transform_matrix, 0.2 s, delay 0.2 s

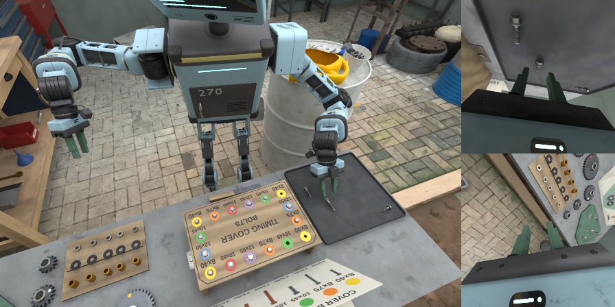R 344 -498 267, 43 0 -90, 89 -16 42, 33. L 470 367 61, 51 12 -85, -22 98 1, 36. Base. Camera 886 -35 838, -64 5 -77, 10 99 -2
right matrix: 0.145 0.893 0.427 0.344 0.987 -0.162 0.004 -0.498 0.073 0.421 -0.904 0.267; gripper: 0.033
left matrix: -0.832 -0.221 0.508 0.470 -0.186 0.975 0.120 0.367 -0.522 0.005 -0.853 0.061; gripper: 0.036
base: 0.000 0.000 0.000

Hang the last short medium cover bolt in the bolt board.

right matrix: 0.145 0.893 0.426 0.344 0.987 -0.162 0.004 -0.498 0.072 0.420 -0.905 0.267
left matrix: -0.823 -0.265 0.502 0.475 -0.223 0.964 0.143 0.369 -0.522 0.006 -0.853 0.043
